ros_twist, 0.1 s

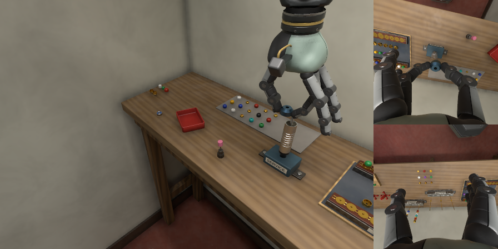R 476 -468 256, 0 0 -100, 0 100 0, 126, tips 0 -75 145, 23 74 147, 0 74 147, -23 74 147. L 604 38 177, 0 -4 -100, -7 100 -4, 18, tips 0 19 145, 23 -80 144, 0 -17 146, -23 -82 144. Base. Camera 220 -122 442, 50 61 -61, 74 -67 -7

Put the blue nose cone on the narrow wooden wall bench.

right_twist: {linear: {x: 0.000, y: 0.000, z: 0.000}, angular: {x: 0.00, y: 0.00, z: 0.00}}
right_gripper: {position: 0.126}
right_thumb: {thumb_x: 0.000, thumb_y: 0.000, thumb_z: 0.000}
right_index: {index_x: 0.000, index_y: 0.000, index_z: 0.000}
right_middle: {middle_x: 0.000, middle_y: 0.000, middle_z: 0.000}
right_ring: {ring_x: 0.000, ring_y: 0.000, ring_z: 0.000}
left_twist: {linear: {x: -0.131, y: 0.038, z: -0.173}, angular: {x: -0.03, y: 0.02, z: 0.04}}
left_gripper: {position: 0.004}
left_thumb: {thumb_x: 0.000, thumb_y: 0.000, thumb_z: 0.000}
left_index: {index_x: 0.000, index_y: 0.000, index_z: 0.000}
left_middle: {middle_x: 0.000, middle_y: 0.000, middle_z: 0.000}
left_ring: {ring_x: 0.000, ring_y: 0.000, ring_z: 0.000}
cmd_vel: {linear: {x: 0.000, y: 0.000}, angular: {z: 0.00}}
